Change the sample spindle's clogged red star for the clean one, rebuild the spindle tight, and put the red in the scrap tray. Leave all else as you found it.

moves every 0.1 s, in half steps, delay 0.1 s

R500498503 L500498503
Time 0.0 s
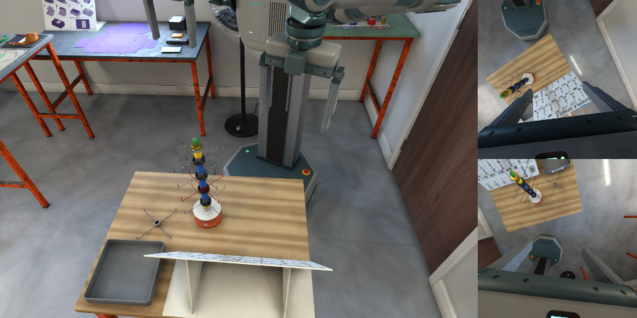C545 R450595473500600500413500549128e395537538 L528602383500600500587500451128e602547425

B502497504
B506489515
B512478530
R494502502 B518467543
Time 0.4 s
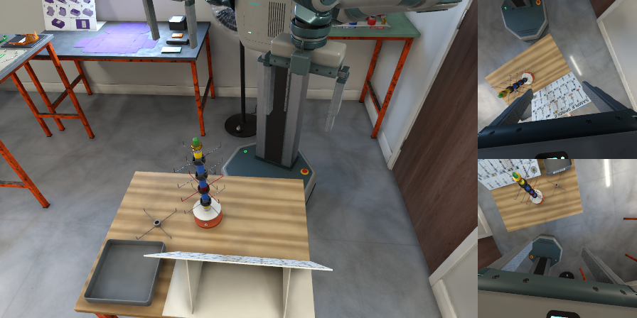C545 R449595468500600500410500543128e391537531 L534602383500600500590500457128e603547428

B523459554
B527453563
B530449569
B531448571
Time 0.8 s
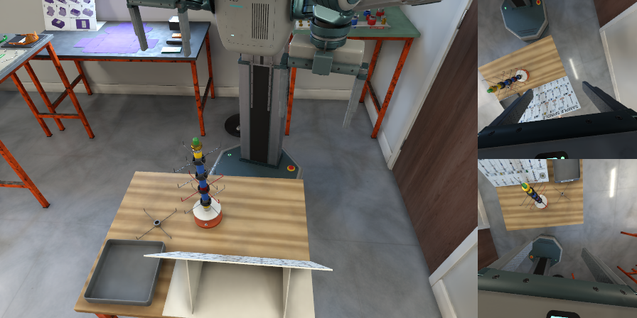C545 R445595453500600500404500527128e377537503 L542602383500600500596500473128e604547441

B530449570
B528452565
B525458558
B520466547
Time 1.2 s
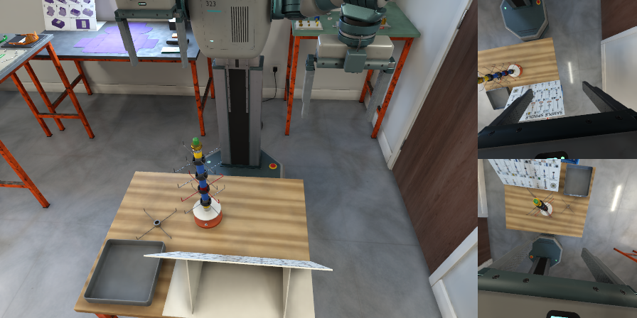C545 R445596433500600500400500506128e369537470 L555602386500600500600500494128e604547455

B514475534
B508485520
hold
hold
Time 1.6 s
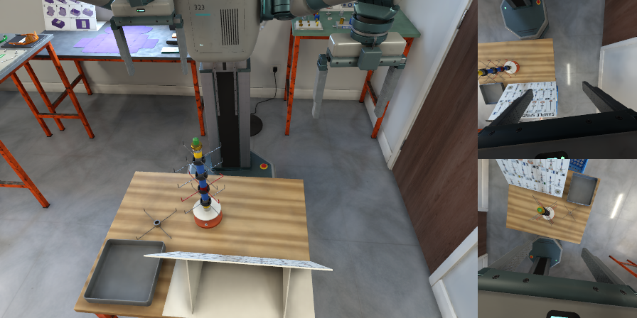C545 R446596428500600500400500501128e368537459 L559602387500600500600500500128e604547460

hold
hold
L497500500
hold
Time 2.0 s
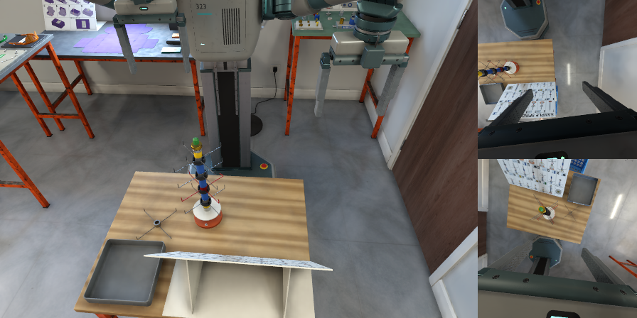C545 R447595429500600500400500501128e368537459 L559602388500600500600500499128e603547460

hold
hold
hold
hold
